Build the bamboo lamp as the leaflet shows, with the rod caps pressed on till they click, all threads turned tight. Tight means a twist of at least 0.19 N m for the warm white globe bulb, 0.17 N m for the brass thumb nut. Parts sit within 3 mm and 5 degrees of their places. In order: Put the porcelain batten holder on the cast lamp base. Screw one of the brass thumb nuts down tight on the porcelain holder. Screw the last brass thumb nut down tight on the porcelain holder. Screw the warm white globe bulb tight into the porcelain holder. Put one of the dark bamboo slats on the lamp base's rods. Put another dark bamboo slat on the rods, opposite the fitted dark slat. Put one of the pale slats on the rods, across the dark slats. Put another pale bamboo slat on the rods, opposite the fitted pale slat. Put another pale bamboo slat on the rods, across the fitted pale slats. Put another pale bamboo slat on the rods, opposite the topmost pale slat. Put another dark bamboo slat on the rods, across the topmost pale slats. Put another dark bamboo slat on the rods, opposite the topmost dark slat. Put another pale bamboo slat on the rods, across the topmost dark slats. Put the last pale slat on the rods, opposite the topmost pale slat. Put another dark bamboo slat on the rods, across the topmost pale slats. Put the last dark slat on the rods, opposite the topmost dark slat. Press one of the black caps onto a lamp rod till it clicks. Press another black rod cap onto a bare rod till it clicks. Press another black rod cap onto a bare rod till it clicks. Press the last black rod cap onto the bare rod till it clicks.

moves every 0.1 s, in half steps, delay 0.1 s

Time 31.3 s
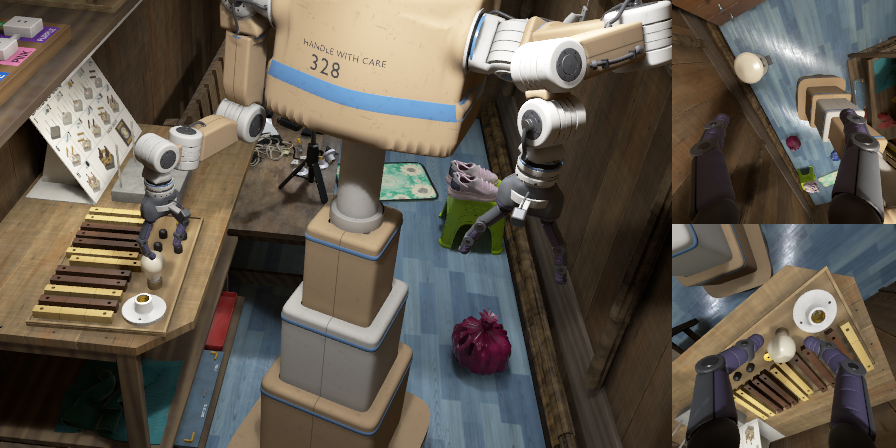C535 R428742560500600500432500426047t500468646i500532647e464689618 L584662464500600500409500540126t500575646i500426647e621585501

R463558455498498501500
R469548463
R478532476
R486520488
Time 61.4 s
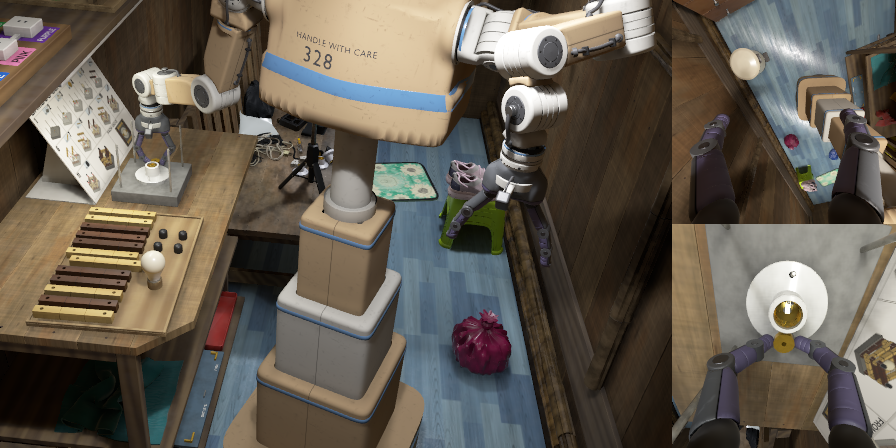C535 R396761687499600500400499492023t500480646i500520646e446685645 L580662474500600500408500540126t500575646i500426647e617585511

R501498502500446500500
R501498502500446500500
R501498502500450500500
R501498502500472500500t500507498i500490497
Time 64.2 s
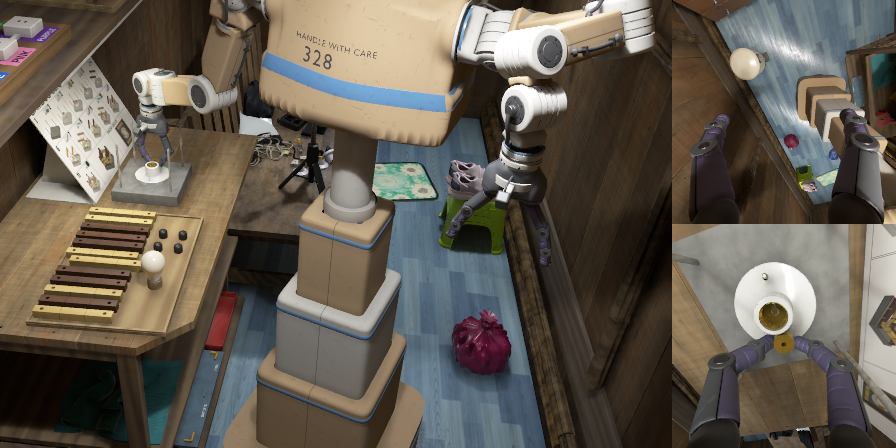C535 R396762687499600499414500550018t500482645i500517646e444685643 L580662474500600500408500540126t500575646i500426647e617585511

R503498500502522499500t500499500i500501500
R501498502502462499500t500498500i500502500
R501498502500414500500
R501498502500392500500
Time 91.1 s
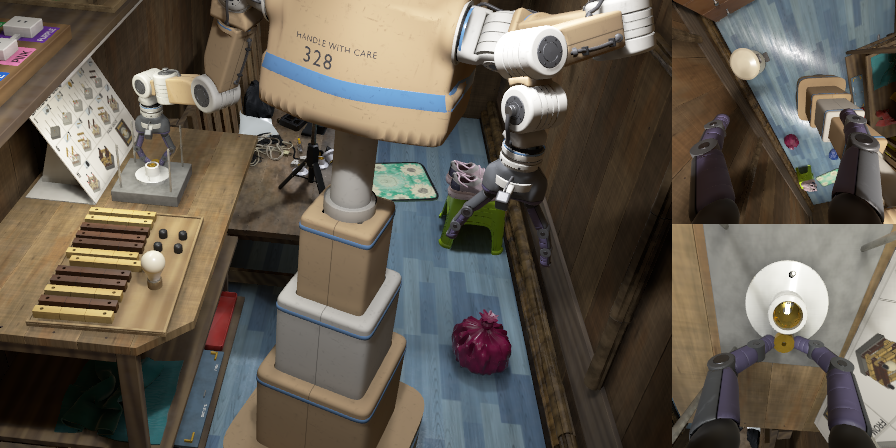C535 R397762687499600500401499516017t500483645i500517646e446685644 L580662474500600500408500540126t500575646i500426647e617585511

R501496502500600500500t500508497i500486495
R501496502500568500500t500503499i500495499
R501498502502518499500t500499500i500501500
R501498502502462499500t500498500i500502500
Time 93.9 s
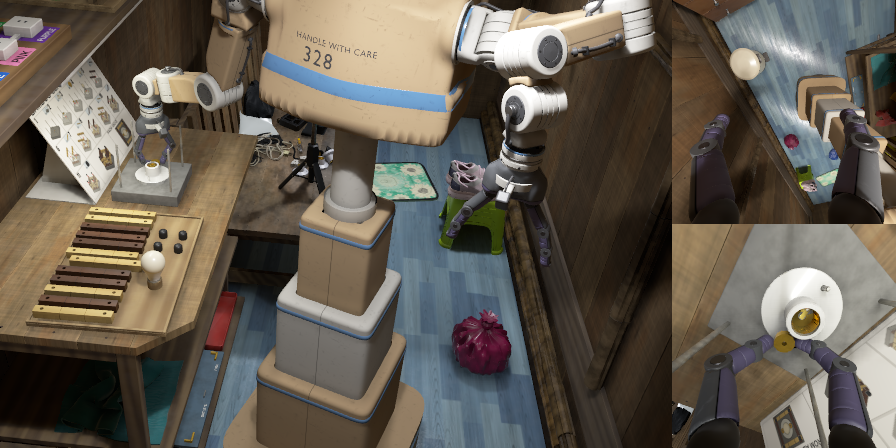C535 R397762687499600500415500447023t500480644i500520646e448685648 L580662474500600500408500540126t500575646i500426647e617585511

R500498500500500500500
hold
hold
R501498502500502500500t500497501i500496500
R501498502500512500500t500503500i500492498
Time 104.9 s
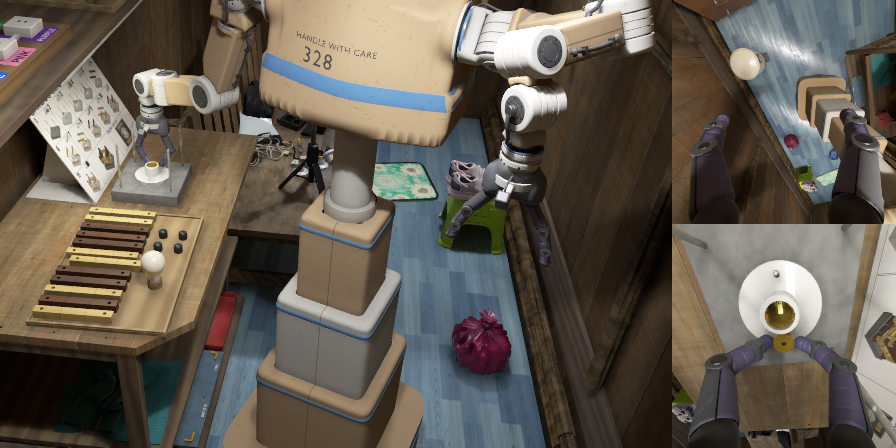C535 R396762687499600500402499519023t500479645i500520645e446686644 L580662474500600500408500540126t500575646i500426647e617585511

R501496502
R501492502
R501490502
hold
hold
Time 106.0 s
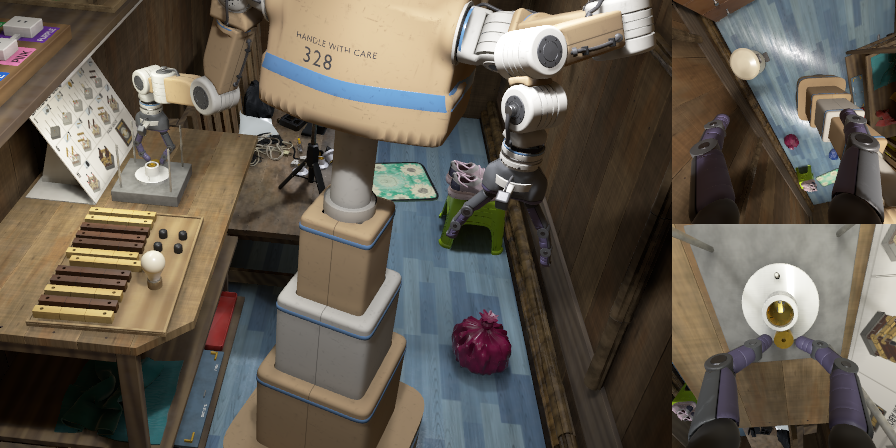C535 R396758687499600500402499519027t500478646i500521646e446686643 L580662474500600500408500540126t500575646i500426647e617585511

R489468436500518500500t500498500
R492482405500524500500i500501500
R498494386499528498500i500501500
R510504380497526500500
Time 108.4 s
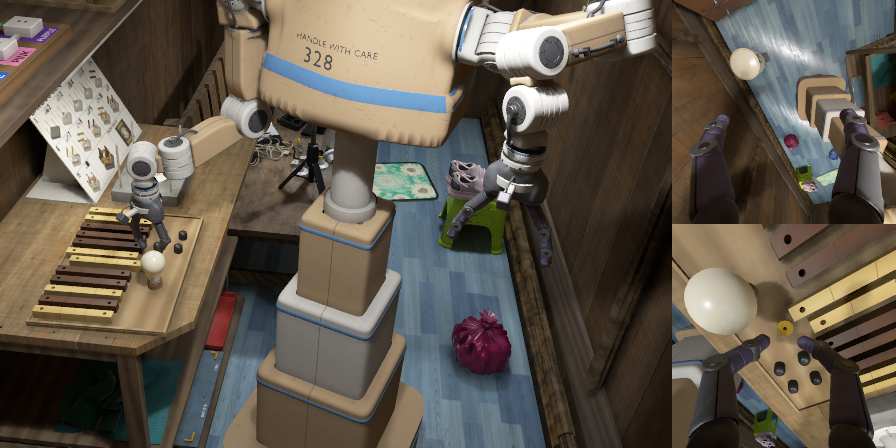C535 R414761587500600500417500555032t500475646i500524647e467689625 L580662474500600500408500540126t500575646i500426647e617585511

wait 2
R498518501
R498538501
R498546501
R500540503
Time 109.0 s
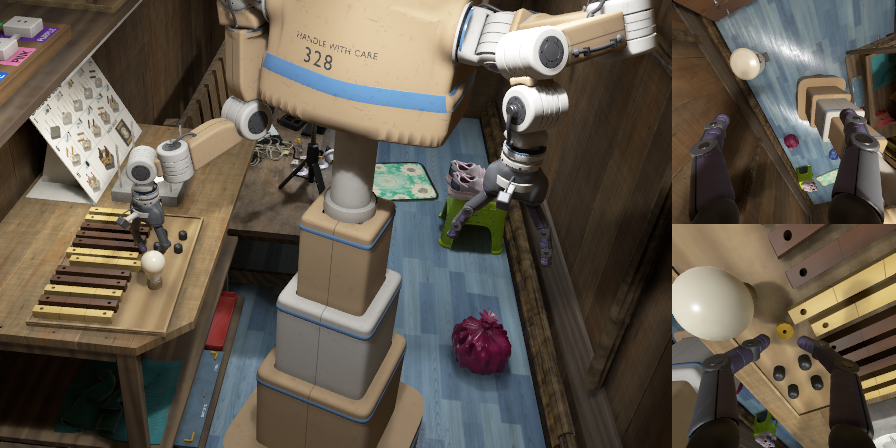C535 R414765587500600500417500555032t500475646i500524647e467689622 L580662474500600500408500540126t500575646i500426647e617585511

R500522503
hold
hold
Rt500504500i500495500
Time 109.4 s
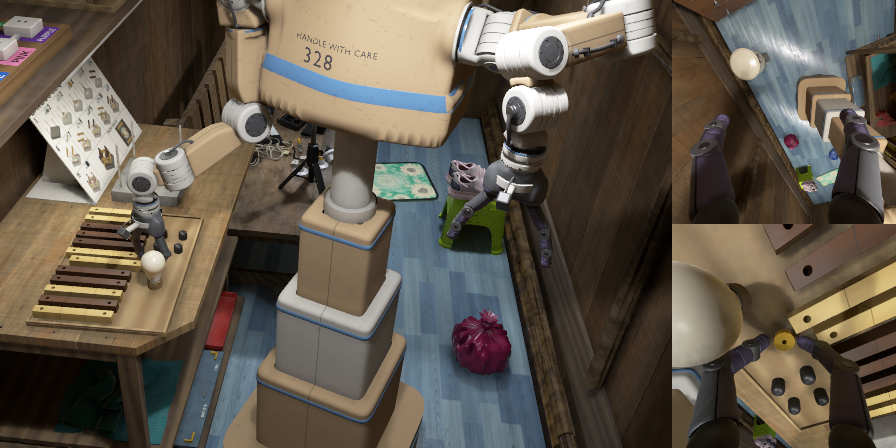C535 R414771587500600500417500555032t500475646i500524647e468689618 L580662474500600500408500540126t500575646i500426647e617585511

R500500500
Rt500504500i500495500
Rt500504500i500495500
R500498503t500504500i500495500
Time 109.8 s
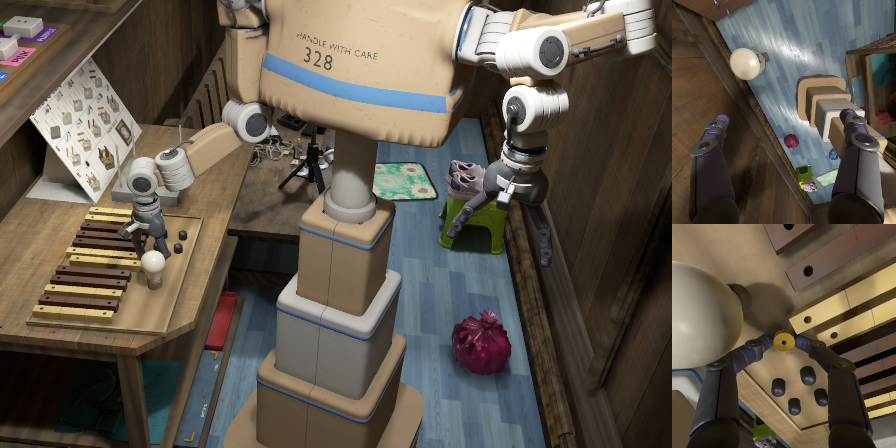C535 R414771587500600500417500555023t500479646i500519647e468689618 L580662474500600500408500540126t500575646i500426647e617585511

Rt500501500i500499499
Rt500505498i500492497
Rt500510496i500485494
Rt500513495i500480492
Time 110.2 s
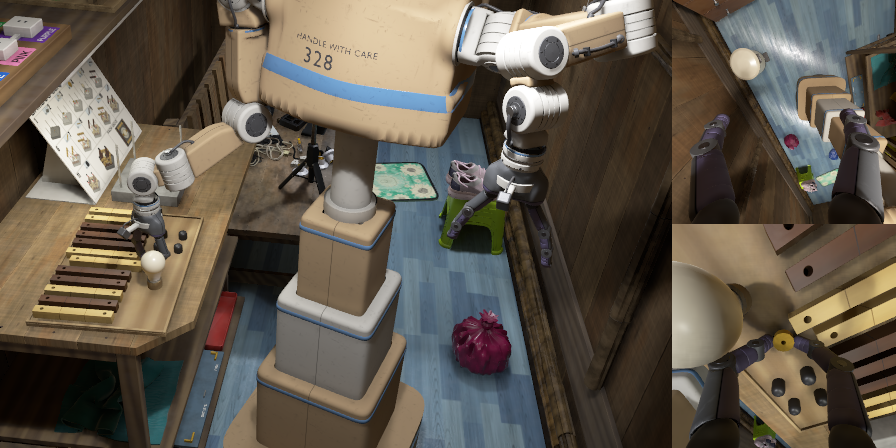C535 R414771587500600500417500555019t500481646i500517646e468689618 L580662474500600500408500540126t500575646i500426647e617585511

Ri500481492
hold
hold
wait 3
R500492503
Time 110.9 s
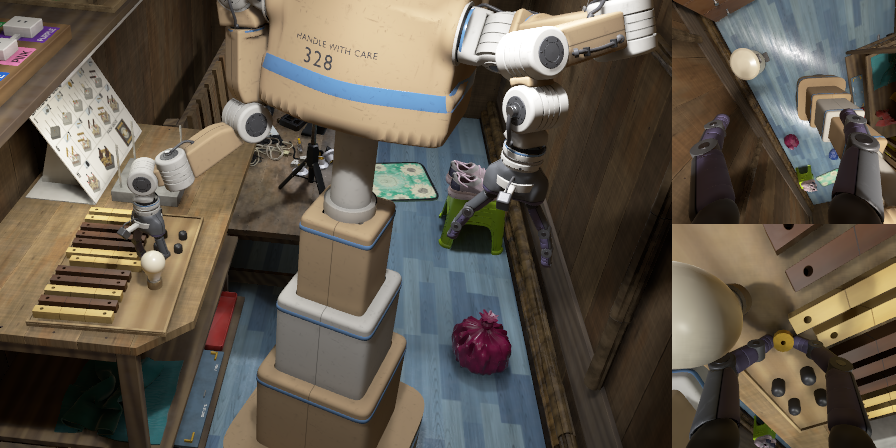C535 R414771587500600500417500555018t500482646i500516646e468689618 L580662474500600500408500540126t500575646i500426647e617585511

R500482503
R500468503
R500456503
R500456503
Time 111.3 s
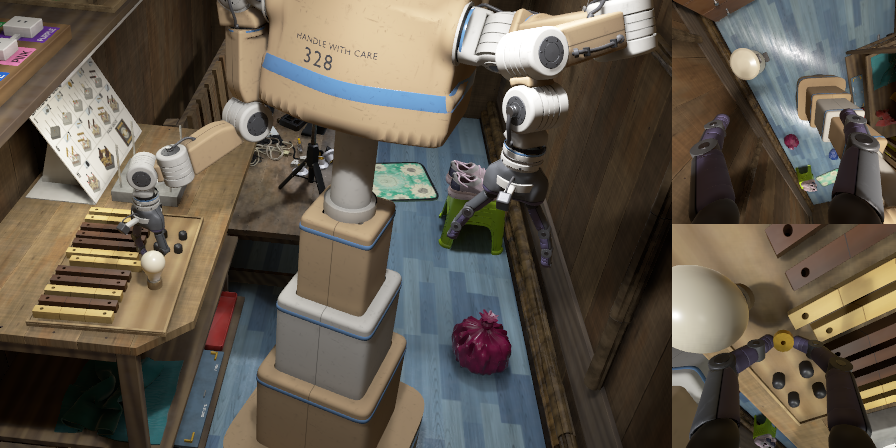C535 R414767587500600500417500555018t500482646i500516646e468689620 L580662474500600500408500540126t500575646i500426647e617585511

R501464502
R501480502
R498492501
hold
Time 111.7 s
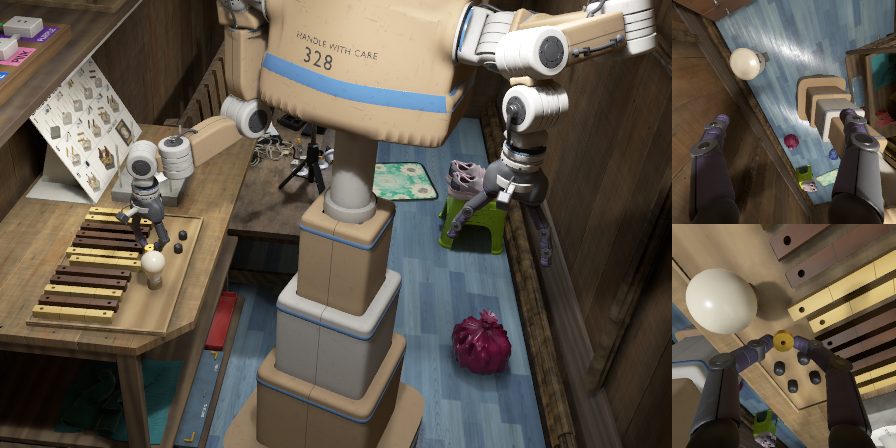C535 R414761587499600500417500555018t500482646i500516646e467689625 L580662474500600500408500540126t500575646i500426647e617585511

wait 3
R500498503
R498498504
hold
R500498503
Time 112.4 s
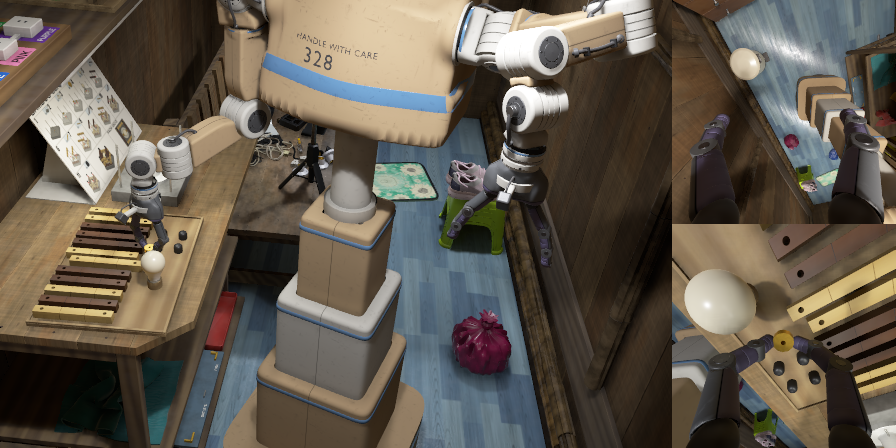C535 R414761587500600500417500555018t500482646i500516646e466689624 L580662474500600500408500540126t500575646i500426647e617585511

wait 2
R493496525500492500500
R486494549500482500500
R477494582500468500500
R471494601500458500500
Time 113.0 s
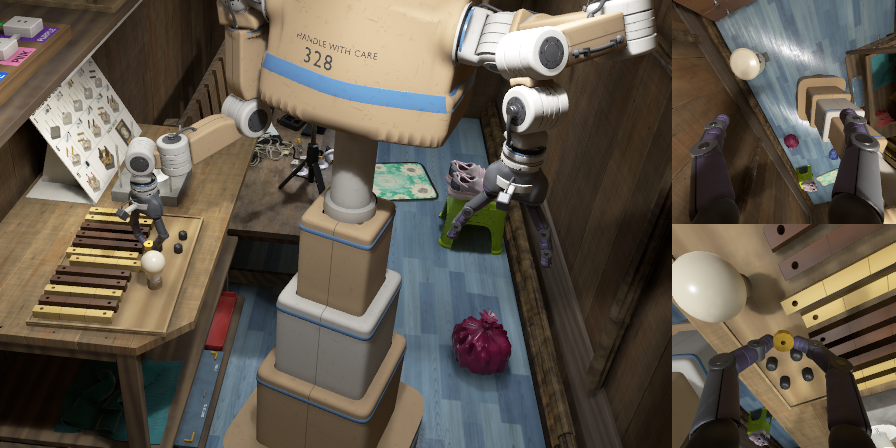C535 R413760592500600500413500550018t500482646i500516646e467689627 L580662474500600500408500540126t500575646i500426647e617585511

R467492616500454500500
R465490623500452500500
R463492624500450500500
R464492621500450500500
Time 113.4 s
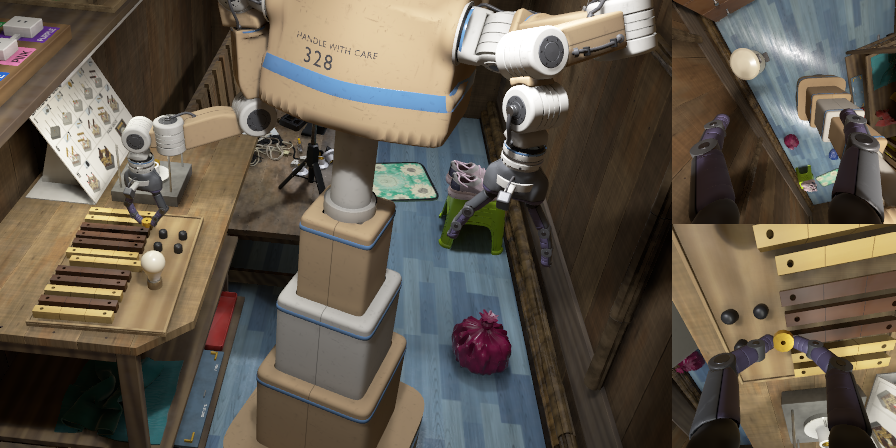C535 R406759615500600500402500519018t500482646i500516646e471689628 L580662474500600500408500540126t500575646i500426647e617585511

R463490624501452502500
R464490626501452502500
R467490626503450500500
R475492623503450500500
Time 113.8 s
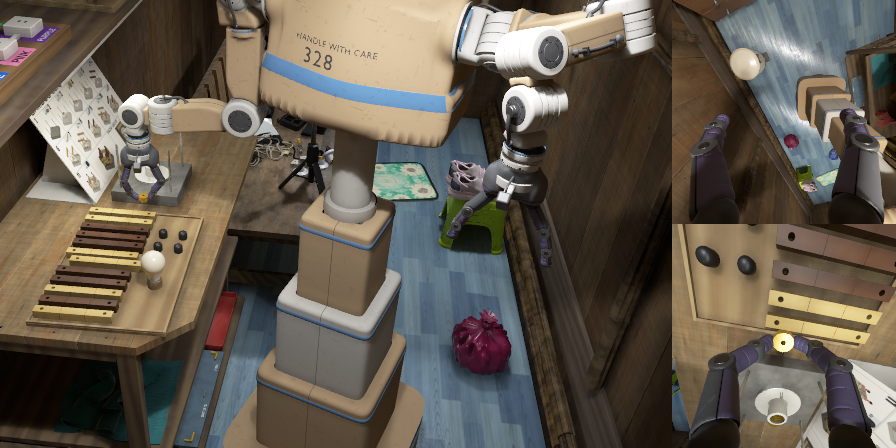C535 R398758640500600499401500484018t500482646i500516646e464690627 L580662474500600500408500540126t500575646i500426647e617585511

R487494610500458500500
R498496590500466500500
R501498563503476500500
R503500542503486500500
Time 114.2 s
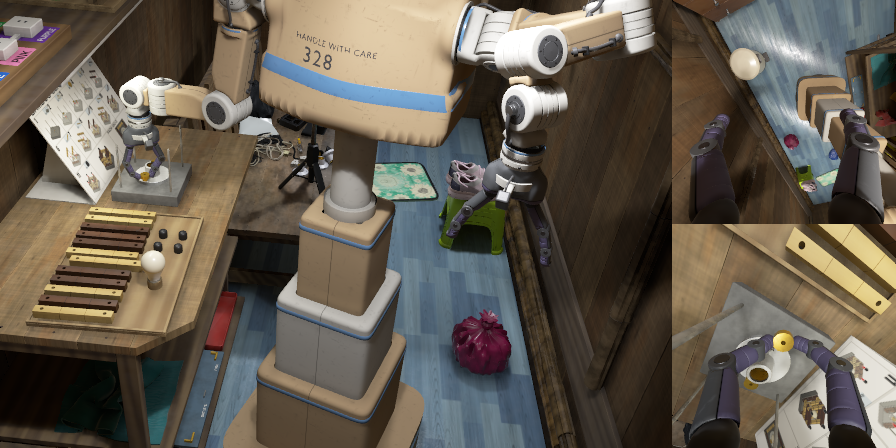C535 R395757663500600499411499454018t500482646i500516646e454689633 L580662474500600500408500540126t500575646i500426647e617585511

R503500525500492500500
R502498513500496500500
R502498506
hold
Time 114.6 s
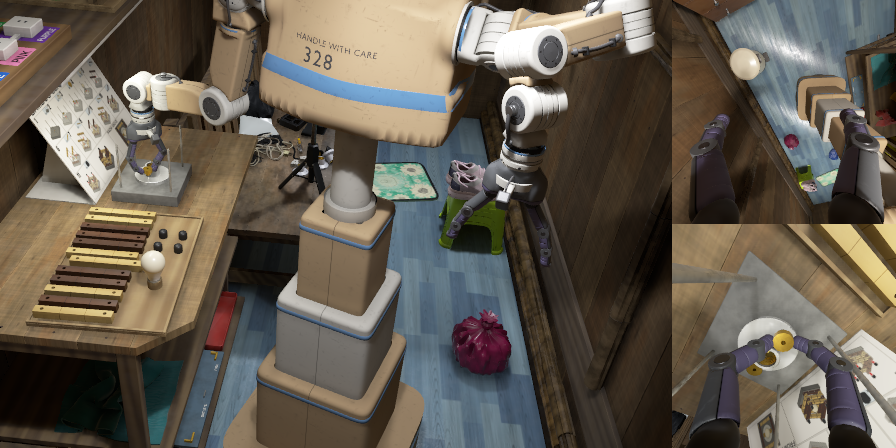C535 R395757669500600499415500447018t500482646i500516646e453688636 L580662474500600500408500540126t500575646i500426647e617585511

R502498503
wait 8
R503498500
hold
hold
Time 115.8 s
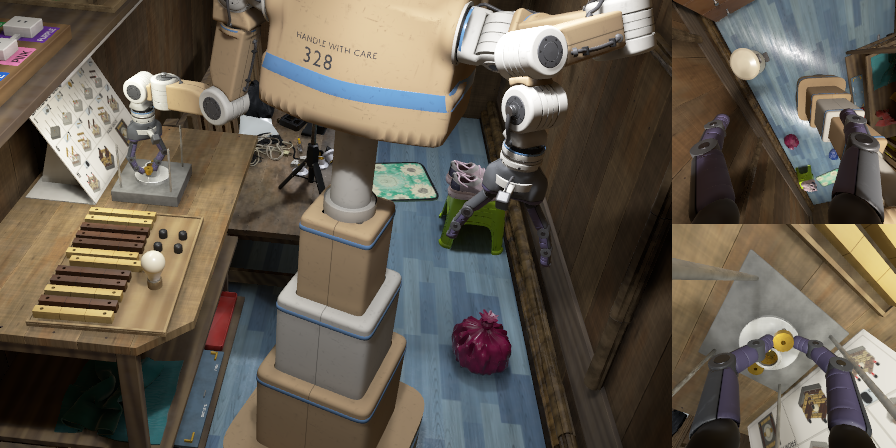C535 R395757669500600500415500447018t500482646i500516646e453688637 L580662474500600500408500540126t500575646i500426647e617585511

hold
R501500502
R501506502
R501508502
R501508502
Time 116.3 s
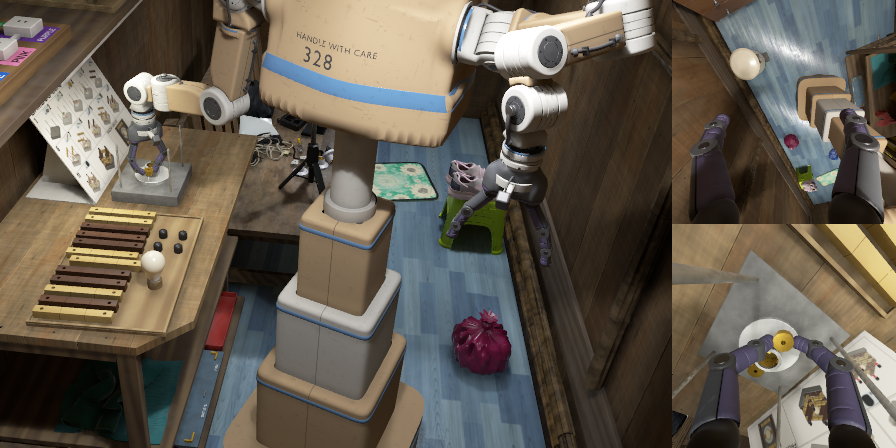C535 R396759669500600499415500447018t500482646i500516646e453688637 L580662474500600500408500540126t500575646i500426647e617585511

R500508500
R500510500
R501496502t500513495i500483494
hold
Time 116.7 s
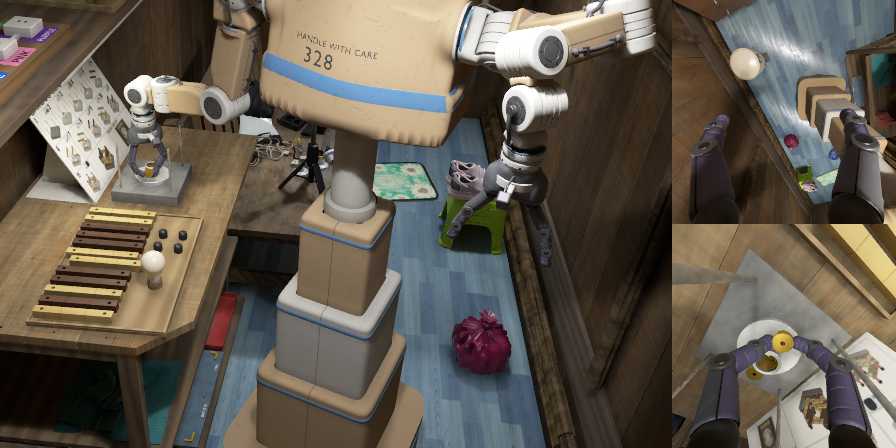C535 R396760669500600500415500447017t500482646i500516645e453688637 L580662474500600500408500540126t500575646i500426647e617585511

hold
R501500502
hold
hold
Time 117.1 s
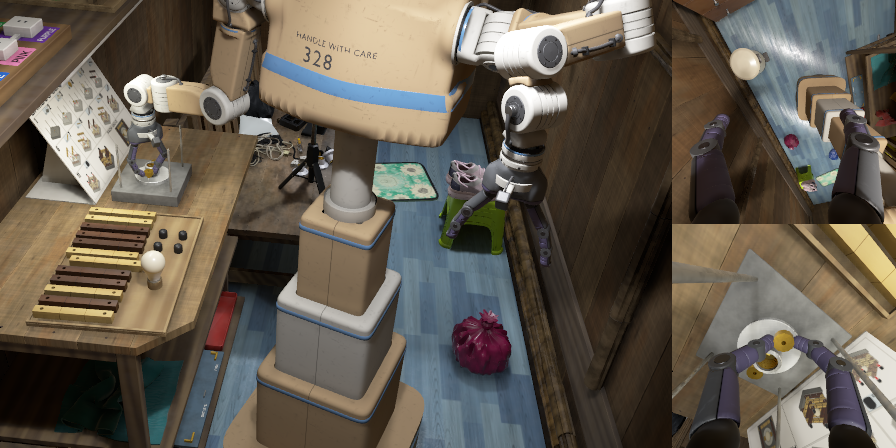C535 R396759669500600500415500447018t500482645i500517646e453688637 L580662474500600500408500540126t500575646i500426647e617585511

hold
hold
R500500503
R500504503
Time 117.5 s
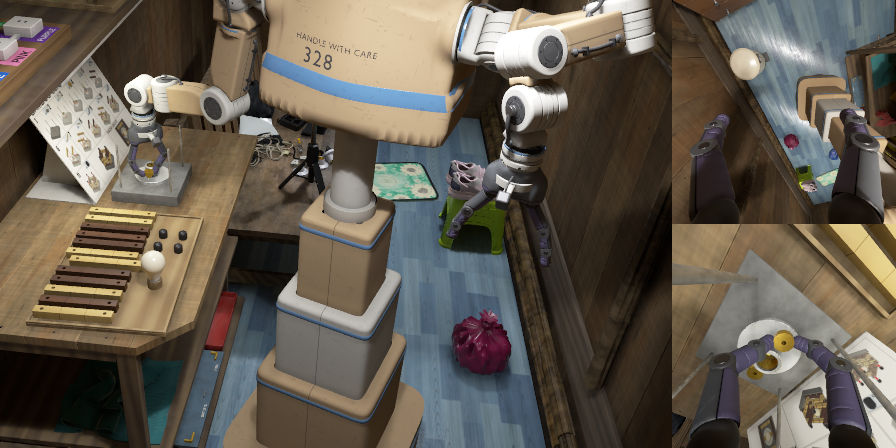C535 R396759669500600500415500447018t500482645i500517646e453688637 L580662474500600500408500540126t500575646i500426647e617585511

R500508503
R500510500
R500498500
hold
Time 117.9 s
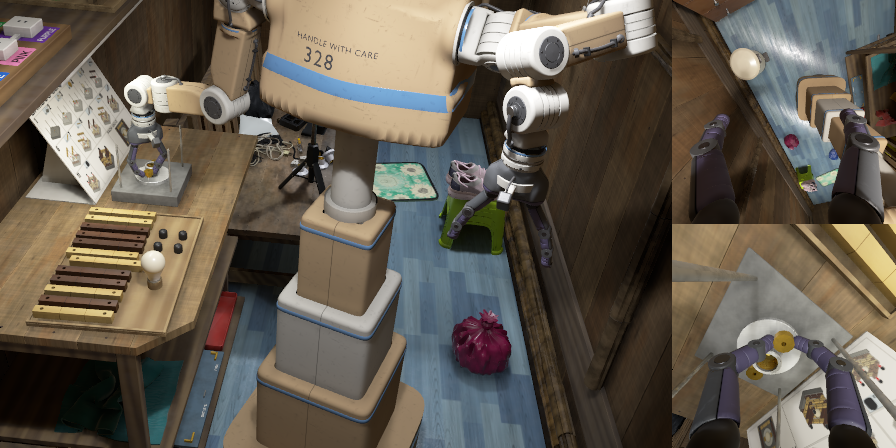C535 R396760669500600500415500447017t500483645i500517646e453688638 L581662474500600500408500540126t500575646i500426647e617585511

R500500503
hold
hold
R501496502
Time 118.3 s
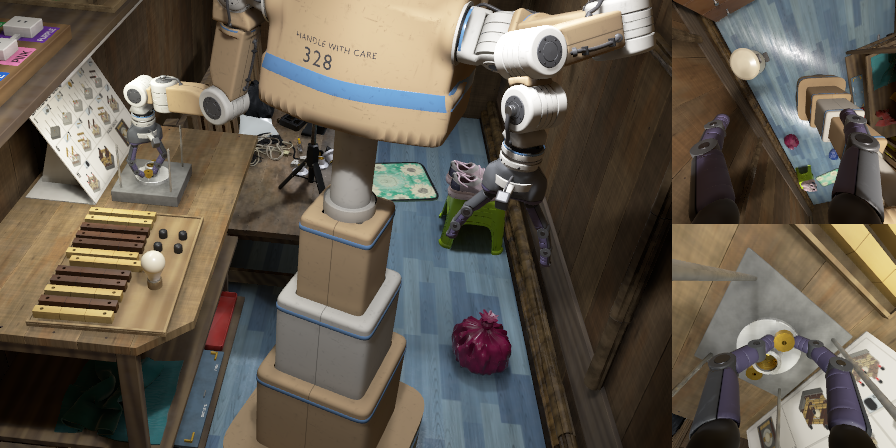C535 R395760669500600499415500447018t500483645i500517647e453688637 L580662474500600500408500540126t500575646i500426647e617585511

hold
R501500502i500481492
R501502502
R501502502
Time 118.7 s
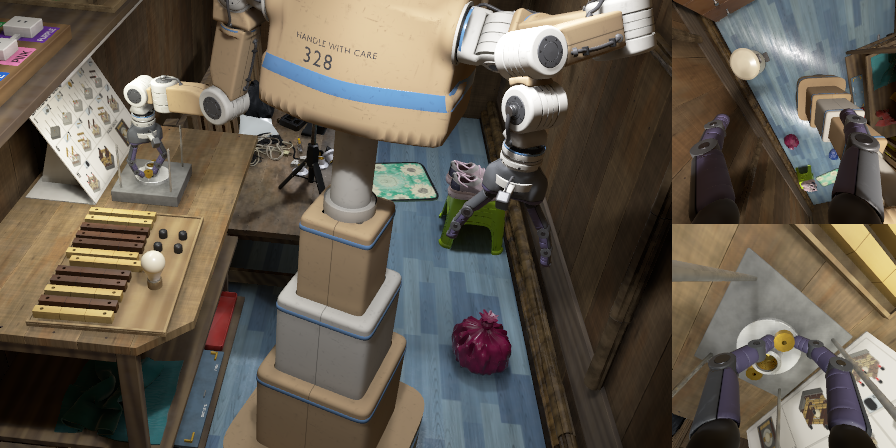C535 R395760669500600499415500447018t500483645i500517647e453688637 L580662474500600500408500540126t500575646i500426647e617585511

R501502502
R501502502
R501502502
hold
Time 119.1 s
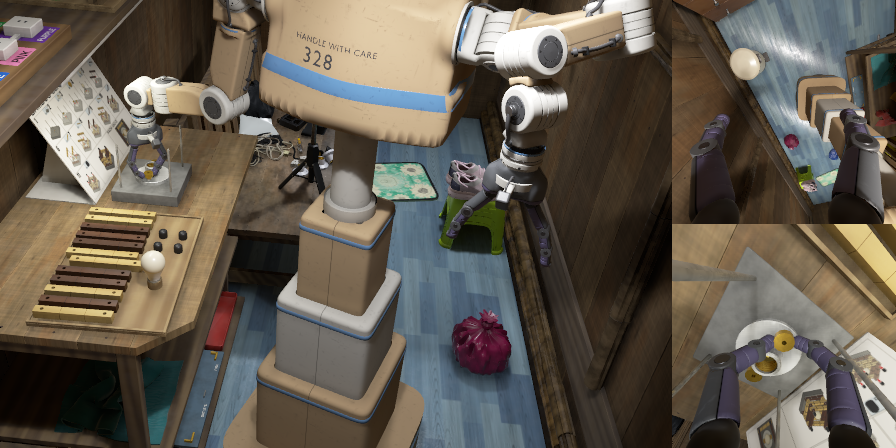C535 R395761669500600500415500447018t500483645i500517647e453688638 L580662474500600500408500540126t500575646i500426647e617585511

R501502502
hold
R501502502
hold
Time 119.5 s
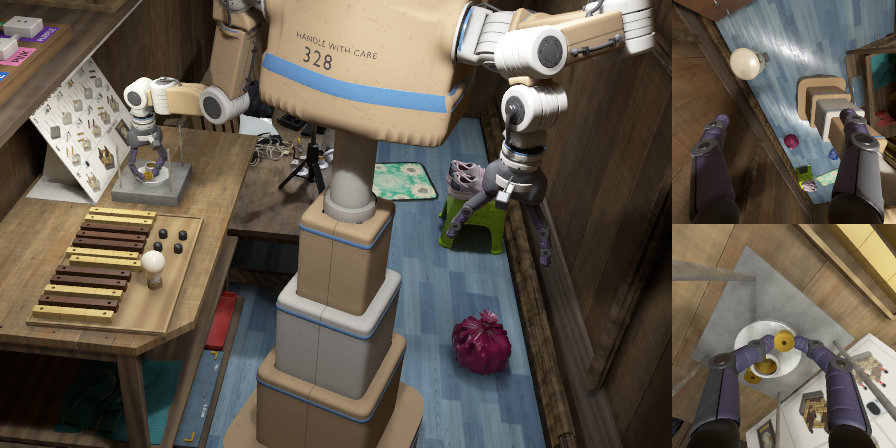C535 R395761669500600500415500447018t500483645i500517646e453688638 L580662474500600500408500540126t500575646i500426647e617585511

R501502502
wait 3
R501500502
R501498502
hold
R502496503
hold
R504498502
R501500502
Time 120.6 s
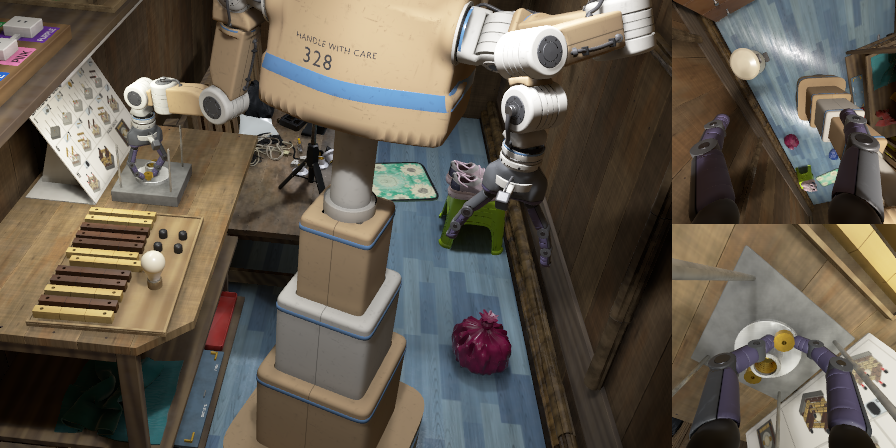C535 R395761669500600499415500447018t500483645i500517646e453688638 L580662474500600500408500540126t500575646i500426647e617585511

hold
R501502502
hold
R501504502
hold
R502500499
R501500502
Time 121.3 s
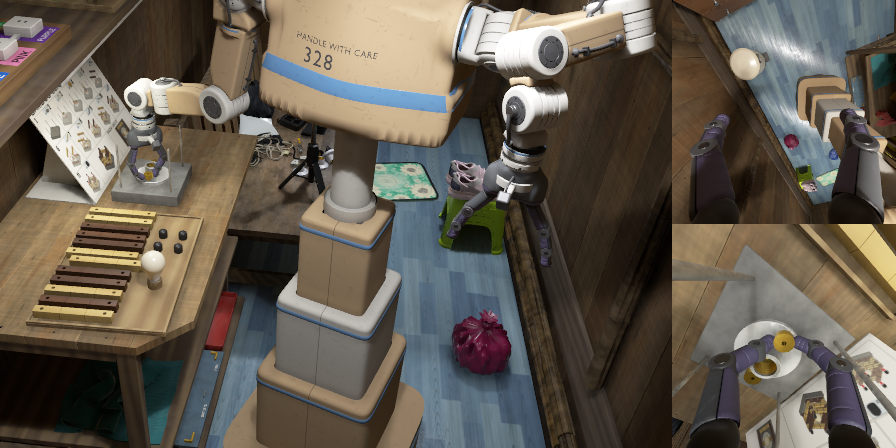C535 R395762669500600500415500447017t500483645i500517646e452688638 L580662474500600500408500540126t500575646i500426647e617585511

hold
R501502502
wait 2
R500500500
R499498498
hold
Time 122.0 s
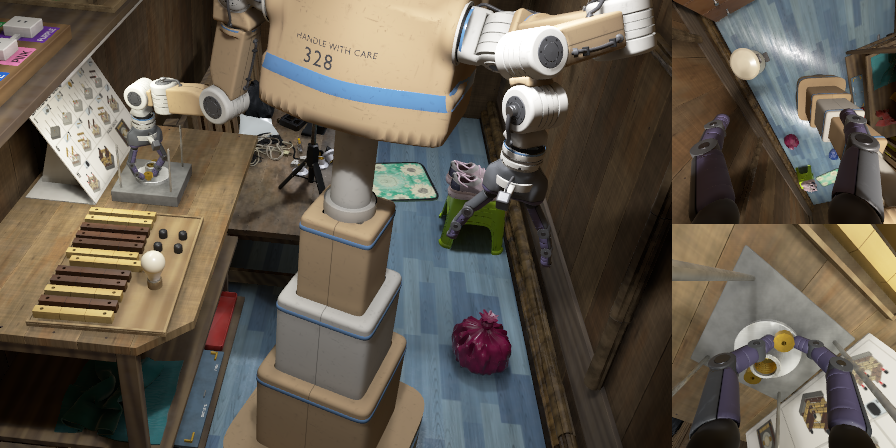C535 R395762669500600500415500447017t500483645i500517646e452688638 L580662474500600500408500540126t500575646i500426647e617585511

R498498501
R498496501
hold
R498500501
hold
R501502502
hold
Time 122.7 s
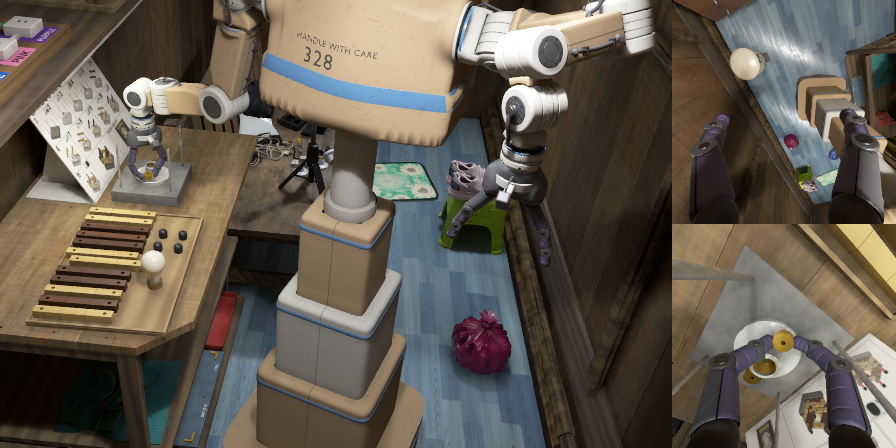C535 R395762669500600500415500447018t500482645i500516646e452688638 L580662474500600500408500540126t500575646i500426647e617585511

R498502501
R497502502
R499500506
R500498503
R501500502
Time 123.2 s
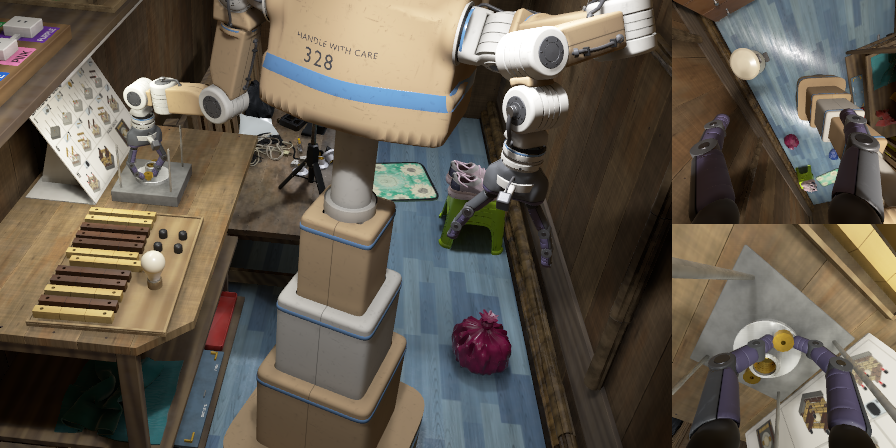C535 R395762669500600500415500447018t500482645i500516646e452688638 L580662474500600500408500540126t500575646i500426647e617585511

hold
R501502502
hold
R501502504
R502500506
R505500507
R505498507
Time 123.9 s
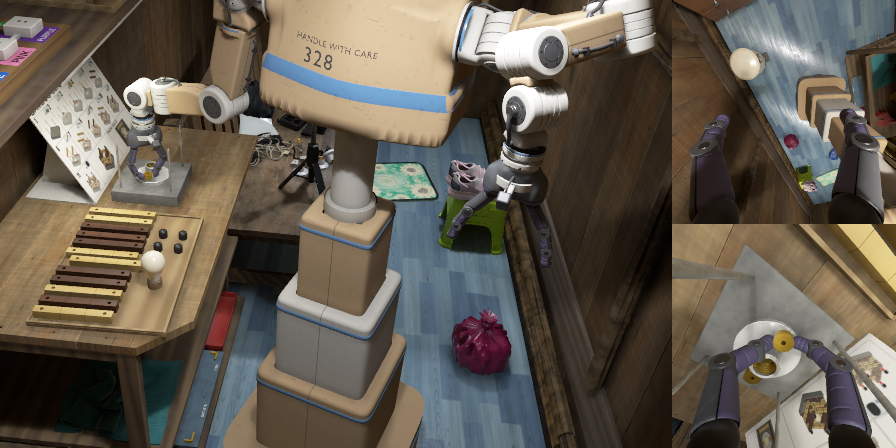C535 R395762669500600500415500447018t500482645i500516646e452688638 L580662474500600500408500540126t500575646i500426647e617585511

R503496505
R501498502
R501500502
R501502502
